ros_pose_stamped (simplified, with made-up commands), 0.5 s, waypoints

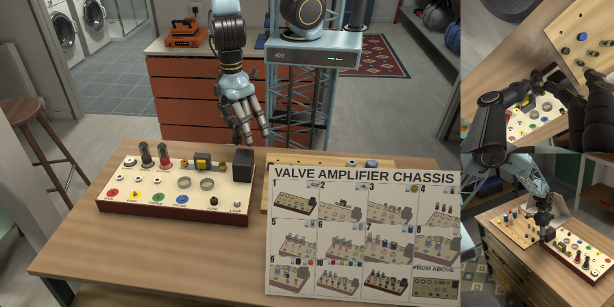R 570 -120 174, 3 5 -100, 53 84 6, 22, tips 0 -23 175, 30 98 175, 0 22 177, -30 95 176. Base. Camera 1363 160 708, -74 -29 -61, -33 94 -5
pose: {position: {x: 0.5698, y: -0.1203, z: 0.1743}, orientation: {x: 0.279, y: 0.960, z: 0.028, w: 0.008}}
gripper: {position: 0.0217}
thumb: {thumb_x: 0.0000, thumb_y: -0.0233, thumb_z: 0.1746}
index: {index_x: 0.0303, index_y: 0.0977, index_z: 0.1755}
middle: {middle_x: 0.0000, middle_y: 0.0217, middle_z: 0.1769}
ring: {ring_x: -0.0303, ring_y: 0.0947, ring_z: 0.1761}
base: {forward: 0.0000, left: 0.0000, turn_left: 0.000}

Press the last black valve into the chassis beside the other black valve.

pose: {position: {x: 0.6438, y: -0.2949, z: 0.2234}, orientation: {x: 0.358, y: 0.933, z: 0.023, w: 0.011}}
gripper: {position: 0.0072}
thumb: {thumb_x: 0.0000, thumb_y: 0.0062, thumb_z: 0.1608}
index: {index_x: 0.0303, index_y: 0.0973, index_z: 0.1757}
middle: {middle_x: 0.0000, middle_y: -0.0232, middle_z: 0.1519}
ring: {ring_x: -0.0303, ring_y: 0.0945, ring_z: 0.1762}
base: {forward: -0.0001, left: 0.0000, turn_left: 0.000}
